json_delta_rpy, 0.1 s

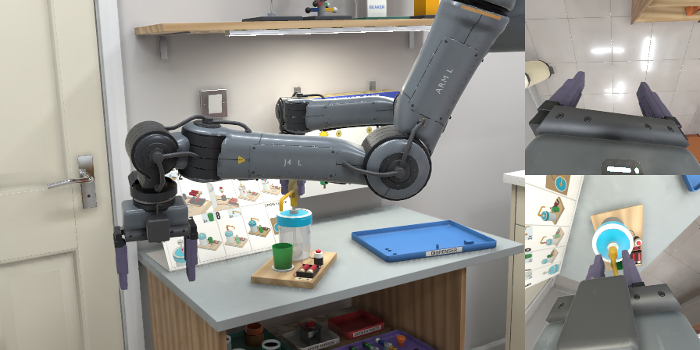R 568 -328 203, 1 0 -100, -100 -3 -1, 34. L 526 394 228, 11 -12 -99, -78 -63 -1, 94. Base. Camera -10 1195 570, 39 -90 -20, -92 -39 -4

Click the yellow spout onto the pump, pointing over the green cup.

{"right": {"position": {"x": 0.3, "y": -0.4, "z": -1.0}, "grip": 0.13}}
